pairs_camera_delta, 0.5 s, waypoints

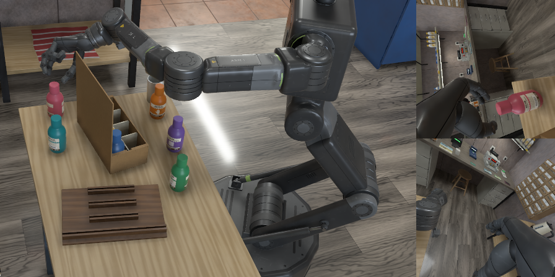R -174 -487 1563, -14 72 68, -98 -20 1, 96, tips 15 -12 123, 21 106 124, 4 106 125, -13 107 122, -28 104 102. L -423 -179 1536, -44 89 -9, 88 41 -26, 42, tips 15 -18 125, 23 -75 125, 6 -75 125, -10 -41 66, -21 -39 60. Base. Camera 1117, 14 -72 -68

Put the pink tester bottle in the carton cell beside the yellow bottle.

R: position x=+1 y=+0 z=+0 | L: position x=-5 y=+9 z=+2 rotation rx=+0.2 ry=+0.1 rz=+0.3 grip=-4 thumb thumb_x=+0 thumb_y=-4 thumb_z=+0 index index_x=+0 index_y=+2 index_z=+0 middle middle_x=+0 middle_y=+3 middle_z=+0 ring ring_x=+0 ring_y=+0 ring_z=+0 little little_x=+0 little_y=+0 little_z=+0 | base forward=+0 left=+0 turn_left=+0.0
